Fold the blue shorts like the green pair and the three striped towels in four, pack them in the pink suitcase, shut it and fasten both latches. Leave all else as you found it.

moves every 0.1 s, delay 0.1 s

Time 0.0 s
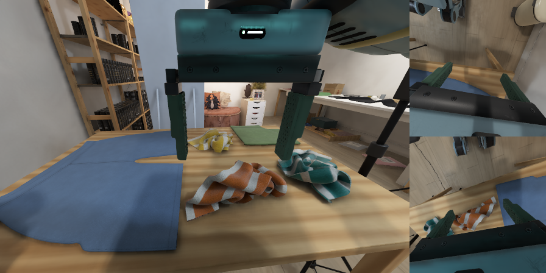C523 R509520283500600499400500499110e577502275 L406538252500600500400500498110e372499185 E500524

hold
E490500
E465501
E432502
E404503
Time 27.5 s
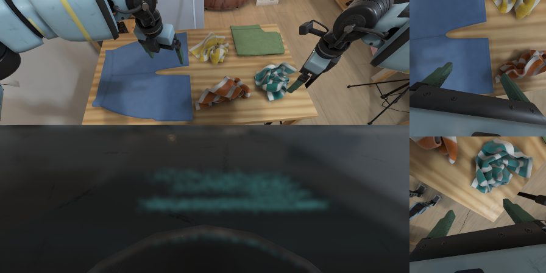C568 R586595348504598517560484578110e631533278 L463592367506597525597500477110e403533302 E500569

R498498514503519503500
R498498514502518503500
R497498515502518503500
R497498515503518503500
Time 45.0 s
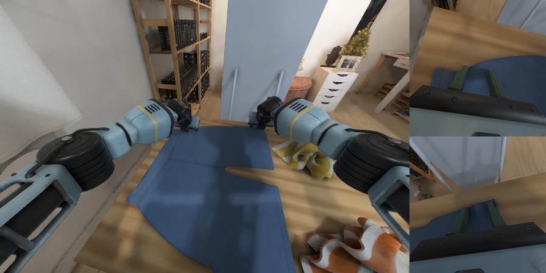C540 R568605397511582557598501480041e585551292 L481605391512582556598500480042e438552293 E500540

R501502500499500499497 L499502500500500500497
hold
R500502500500501500497 L499502501500500500497
hold
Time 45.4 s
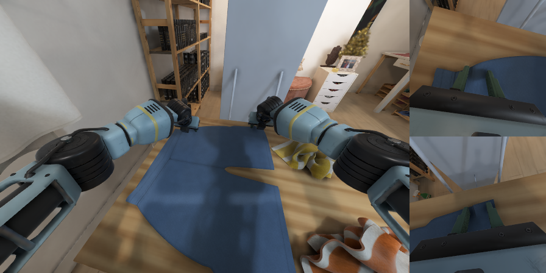C540 R568605397512582556598500480036e584551292 L481605391512582557598499480036e437552293 E500540

R501502500500500500497 L500502500500500501497
hold
R501502500499500500497 L499502500499500500497
hold
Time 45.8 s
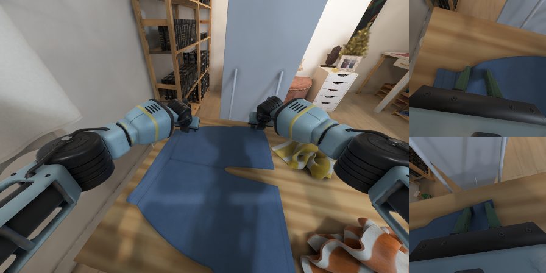C540 R568605397511582556598500480031e585551292 L481605391512582556598500479031e437552293 E500540

R501502501500500500497 L500502501500500500497
hold
R501502500500500499497 L500502500500500501497
hold
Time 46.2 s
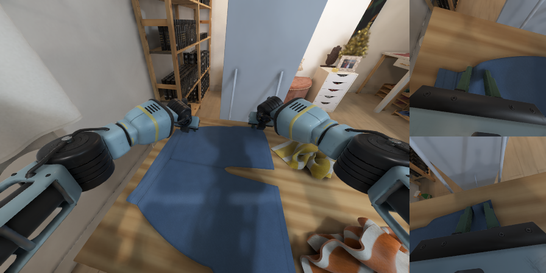C540 R568605397511582556598501480025e585551292 L481605391512582557598500479025e437552293 E500540

R501502500499500500497 L499502500499500500497
hold
R501502500500500500497 L499502501500499500497
hold
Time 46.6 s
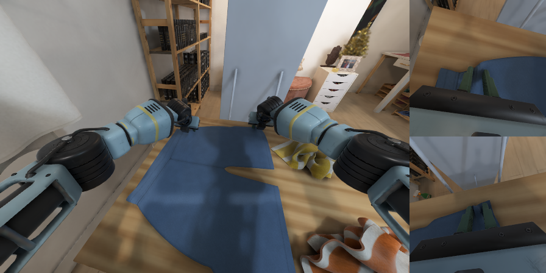C540 R568605397511582556598500480020e584551292 L481605391512582556598499479020e437552293 E500540

R501502500500501500497 L499502500500500501497
hold
R501502501499500499497 L499502501500500500497
hold
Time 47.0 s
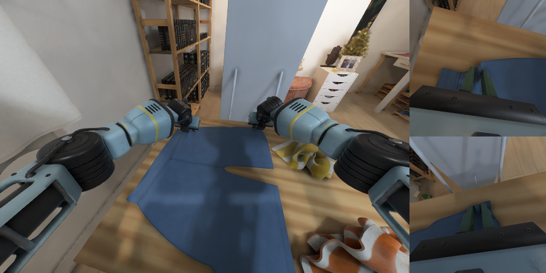C540 R567605397511582556598500480015e584551292 L481605391512582557598500479015e437552293 E500540

R502502500500500500497 L498502501499500500497
hold
R503502500500501500497 L499502500500499501497
hold
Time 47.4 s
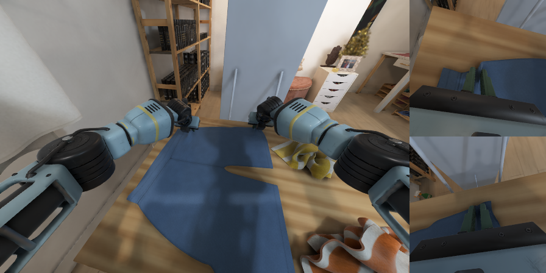C540 R567605397511582557598501480012e585551292 L481605391512582556598499479013e438552293 E500540

L498502501
hold
hold
R502502501499500499494 L498502501500500500494
R502502501499500499494 L498502501500500500494
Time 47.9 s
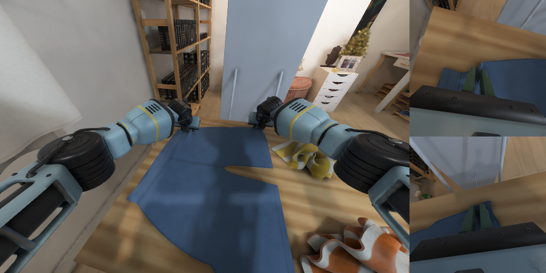C540 R567605397511582556598501480009e584551292 L481605391512582556598500480010e438552293 E500540

L497502501500500501495
L498502501499500501495
hold
hold
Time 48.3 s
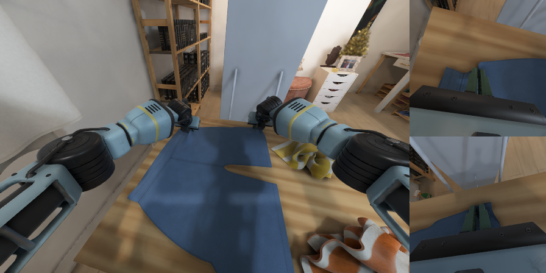C540 R567605397511582556598500480009e584551292 L481605391512582556598500479005e438552293 E500540

hold
hold
R501487498 L499493499500499501490
R499472496 L500485497
R499462494 L499479496
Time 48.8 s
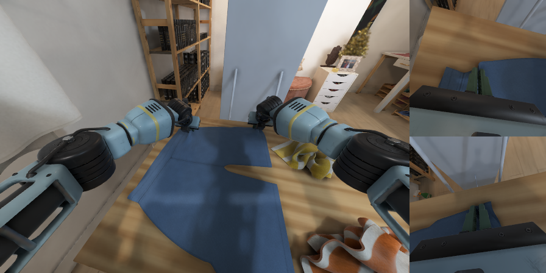C540 R567601396511582556598500480008e586548292 L482603390512582556598500479004e437550293 E500540

R499462491 L498478495
R499462489e517477494 L497478494
R499462487 L498478494
R498462485 L498478493
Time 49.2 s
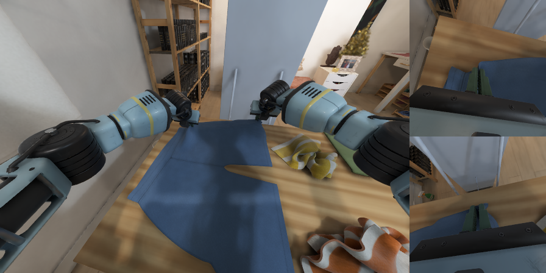C540 R566585392511582556598500480008e593539290 L481594388512582556598500480004e432545293 E500540

R498463484 L498477493e489484499
R498465482 L497480492
R497467481 L497481492
R496469480 L497482492
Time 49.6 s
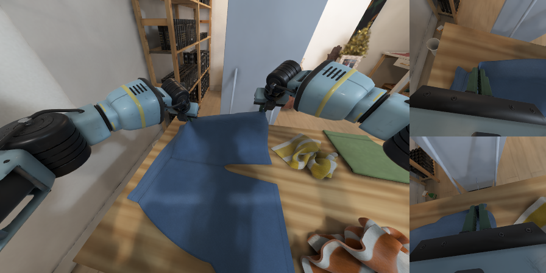C540 R564572386511582556598500480008e597534288 L481585385512582556598500480004e428541293 E500540

R496471478 L497482492
R496473477 L498485491
R497475477 L498486491
R496479476 L498488490
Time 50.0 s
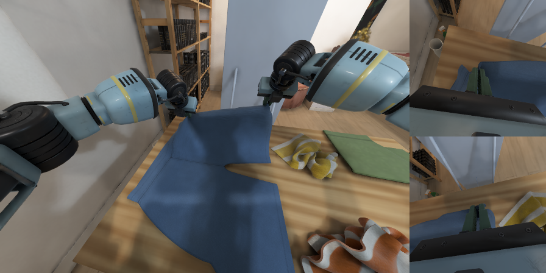C540 R562559375511582556598500480008e604527284 L480577381512582556598500479004e423536292 E500540

R496482475 L497489490
R495485474 L497491490
R495488474 L497493489
R495492473e512493490 L496496489
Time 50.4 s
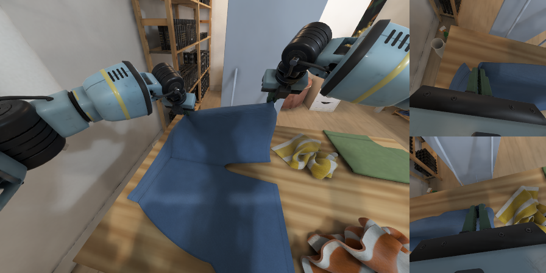C540 R560552365511582556598500480008e608524280 L479573376512582556598500479004e418534291 E500540

R496495474e510492491 L497498490
R498497484e508496493 L498499494
R500499494
hold
